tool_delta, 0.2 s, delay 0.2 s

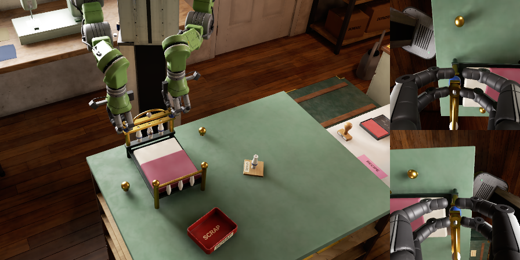R -217 960 1021, 0 100 0, -46 0 89, 9, tips 18 -18 128, 18 8 127, -18 16 130, -18 -16 130. L -35 959 1116, 0 100 0, 46 0 -89, 10, tips 18 18 128, 18 -8 127, -18 -16 130, -18 15 130. Base. Camera 1117, 2 69 73, 100 -3 0

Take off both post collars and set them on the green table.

R505493476500500500499t500500501i500500500m500492497r500508497 L513509472500500500499t500500501i500500500m500509497r500491496 B500500500
